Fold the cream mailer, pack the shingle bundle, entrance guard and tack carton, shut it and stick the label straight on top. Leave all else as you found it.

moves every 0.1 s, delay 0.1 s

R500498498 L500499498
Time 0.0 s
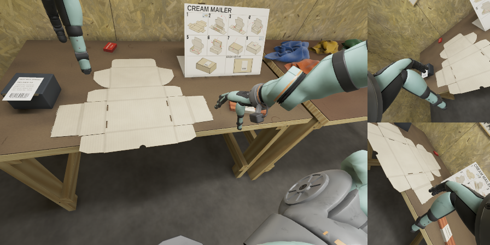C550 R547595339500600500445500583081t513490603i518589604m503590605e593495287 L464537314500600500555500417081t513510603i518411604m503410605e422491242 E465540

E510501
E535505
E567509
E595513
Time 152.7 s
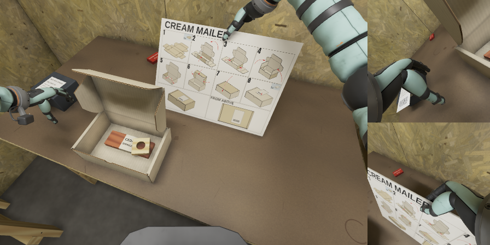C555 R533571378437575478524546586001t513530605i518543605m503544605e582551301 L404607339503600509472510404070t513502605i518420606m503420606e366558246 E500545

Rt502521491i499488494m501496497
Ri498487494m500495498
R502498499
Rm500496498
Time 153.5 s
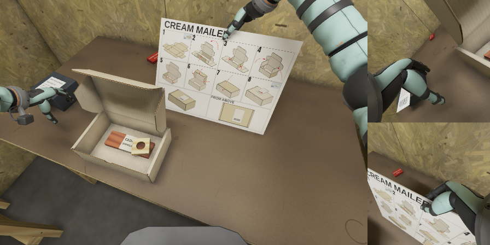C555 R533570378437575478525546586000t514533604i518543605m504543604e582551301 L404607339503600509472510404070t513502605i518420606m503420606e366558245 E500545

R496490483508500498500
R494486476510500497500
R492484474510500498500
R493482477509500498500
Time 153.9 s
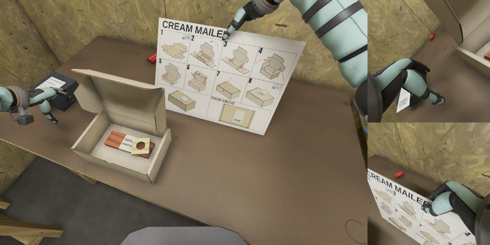C555 R530567371440579487526534590000t512533604i517543605m504543604e591553297 L404607339503600509472510404070t513502605i518420606m503420606e366558245 E500545

R496479483507499499500
R501477489504499499500
R507477492
R517482491t504518492m500493496
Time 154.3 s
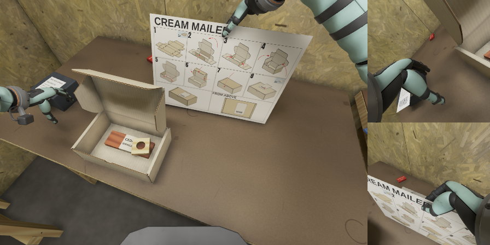C555 R529559365442581495527525593000t512533604i517542605m504544604e594551296 L404607339503600509472510404070t513502605i518420606m503420606e366558246 E500545

R529489487
R538495484
R541497483
R542498484
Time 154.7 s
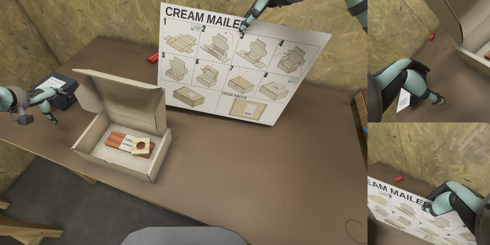C555 R540555360442581495527525593000t511533604i517542605m503544604e603548290 L404607339503600509472510404070t513502605i518420606m503420606e366558245 E500545

R541498484499501500500e524504478
R541498483
R541498483
R541498483
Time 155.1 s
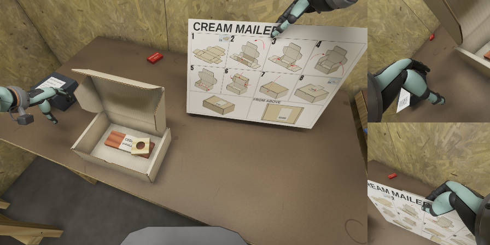C555 R560555352442581495527525593000t511533604i517542605m503544604e617549276 L404607339503600509472510404070t513502605i518420606m503420606e366558246 E500545

R541498483
R537500485
R530503487500500500500
R521508491
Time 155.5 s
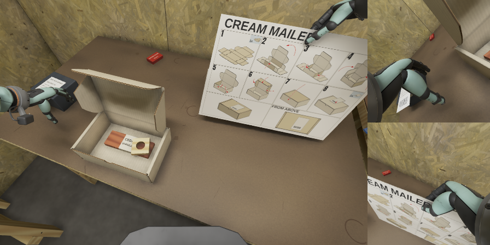C555 R575555346442581495527526593000t511533604i517542605m503544604e624548267 L404607339503600510472510404070t513502605i518420606m503420606e366558246 E500545

R512513495
R506515499499500500500
R503515504497500500500
R503513509495500501500
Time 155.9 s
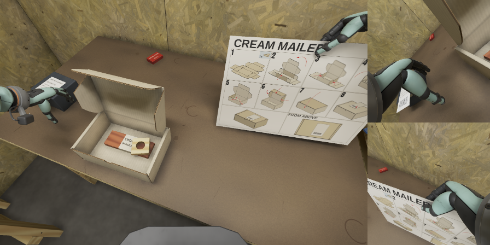C555 R581561344441581495527526593000t512533604i517542605m503543604e626550261 L404607339503600509472510404070t513502605i518420606m503420606e366558246 E500545

R505509512494500502500
R506508514493500502500
R506509515493500502500
R507510516493500501500
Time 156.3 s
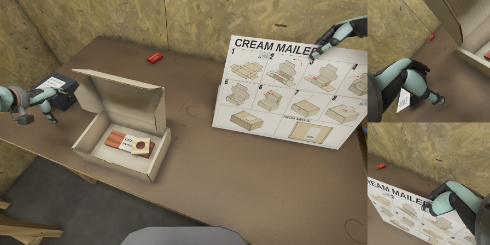C555 R583566350439578487526535590000t512533604i517542605m503543604e623552267 L404607339503600510472510404070t513502605i518420606m503420606e366558246 E500545

R507510516492501501500
R505507511494501501500
R501502504
R500499499500500500500
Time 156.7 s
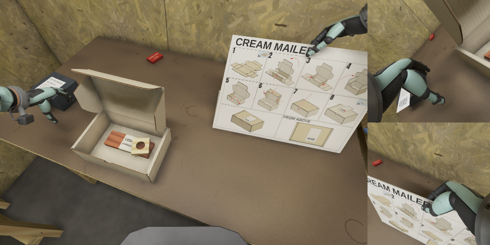C555 R586570356437575479525546585000t512533604i517542605m503543604e618552275 L404607339503600509472510404070t513502605i518420606m503420606e366558245 E500545

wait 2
Rt502509497i500493497m501497499
Rt501500500i500499500m500499500
Rt500499500i500501500m500501500
Rt500499500i500502500m499502500
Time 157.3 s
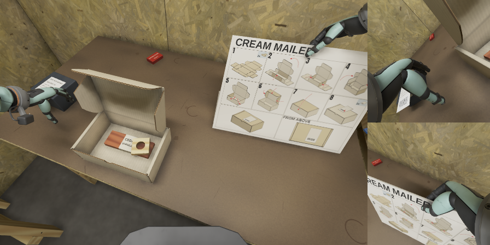C555 R586570356437575479525546585000t512532604i517543605m503544604e618552275 L404607339503600509472510404070t513502605i518420606m503420606e366558246 E500545

Rt500498500m500502500
R500499499t500498500i500503500m500503500
Rt500491500i500511500m500509500
Rt500486500i500516500m500514501
